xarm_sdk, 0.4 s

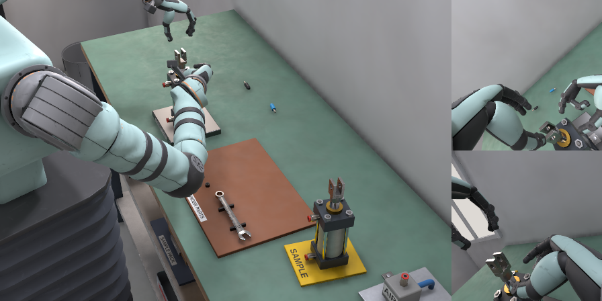R 517 129 210, 9 95 -31, 100 -9 0, 22, tips 13 15 104, 13 63 106, 5 36 62. L 527 173 291, 1 -2 -100, -99 16 -1, 42, tips 12 -12 105, 18 -66 105, 3 -67 105. Base. Camera -271 -1055 1066, 47 62 -62, 78 -62 -3
right.set_servo_cartesian([517.4, 129.1, 210.1, -180.0, -71.9, 84.6])
right.set_gripper_position(236)
right.move_thumb(12.6, 14.9, 104.2)
right.move_index(13.1, 63.5, 105.5)
right.move_middle(4.9, 36.2, 62.5)
left.set_servo_cartesian([527.0, 173.0, 291.2, -179.3, -0.8, -99.1])
left.set_gripper_position(446)
left.move_thumb(12.3, -11.6, 104.5)
left.move_index(17.7, -66.2, 105.4)
left.move_middle(3.2, -66.8, 105.1)
base.move(0.0, 0.0, 0.0)

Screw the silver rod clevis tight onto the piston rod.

right.set_servo_cartesian([513.6, 85.2, 237.2, -179.8, -72.1, 84.6])
right.set_gripper_position(239)
right.move_thumb(12.7, 15.7, 103.6)
right.move_index(13.0, 63.4, 105.6)
right.move_middle(5.0, 36.2, 62.1)
left.set_servo_cartesian([527.3, 174.0, 319.2, -179.4, -0.8, -99.1])
left.set_gripper_position(447)
left.move_thumb(12.3, -11.3, 104.5)
left.move_index(17.7, -65.9, 105.4)
left.move_middle(3.3, -67.0, 105.1)
base.move(0.0, -0.2, 0.0)
